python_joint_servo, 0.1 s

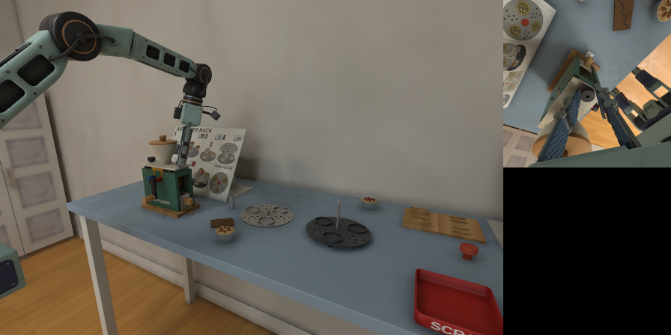R joints 19 41 12 63 1 88 -146, 571 -86 191, -19 18 -97, -69 -73 0, 31. Torso joints 349. Base. Camera -81 -690 373, 86 45 -25, 46 -89 -2
arm.servo_j([0.335, 0.720, 0.203, 1.107, 0.012, 1.542, -2.552])
arm.gripper.move(0.031)
torso.move(0.349)
base.move(0.000, 0.000, 0.000)

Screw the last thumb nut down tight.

arm.servo_j([0.345, 0.696, 0.190, 1.147, 0.046, 1.507, -2.471])
